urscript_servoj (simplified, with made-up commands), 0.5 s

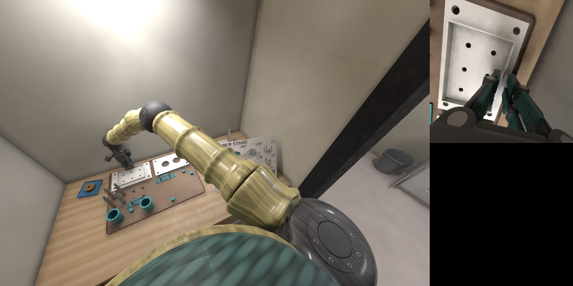R joints 96 -8 29 49 -36 -54 -46, 935 72 61, 0 0 -100, 99 -17 0, 16. Torso joints 774. Base. Head -36 43. Camera 117 -48 828, 59 -42 -68, -58 -81 0
servoj([1.6838, -0.1328, 0.5098, 0.8502, -0.6264, -0.9487, -0.8103])
rq_move(219)
set_torso([0.774])
set_base([0.000, 0.000, 0.0000])
set_head([-0.6216, 0.7536])

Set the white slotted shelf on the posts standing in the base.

servoj([1.6501, -0.1388, 0.5033, 0.8198, -0.6267, -0.9394, -0.8192])
set_base([0.000, 0.000, -0.0006])
set_head([-0.6196, 0.7530])
